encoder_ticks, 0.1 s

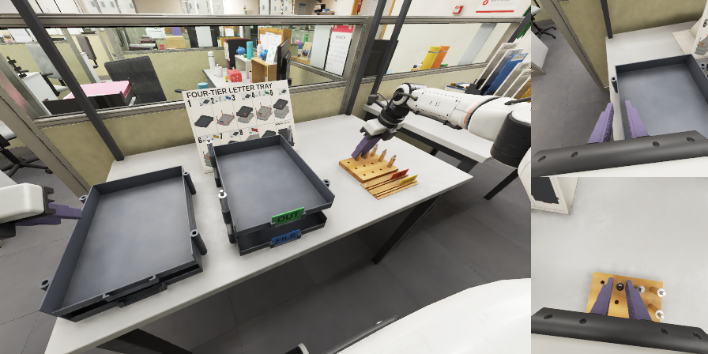R joints 100 59 -115 44 -69 66 -21, 584 -600 48, 31 1 -95, 3 -100 0, 28. L joints 123 63 -123 118 -111 61 62, 543 300 124, 58 2 -81, 3 -100 0, 28. Torso joints 260. Base. Head -21 41. Camera 149 -30 457, 70 -27 -66, -36 -93 0
3186,2718,744,2549,1267,2798,1814,28,3445,2767,649,3394,789,2739,2758,28,260,0,0,2048,1808,2515

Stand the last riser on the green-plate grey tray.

3177,2718,746,2550,1269,2788,1815,28,3445,2767,649,3394,789,2739,2758,28,260,0,0,2048,1807,2515
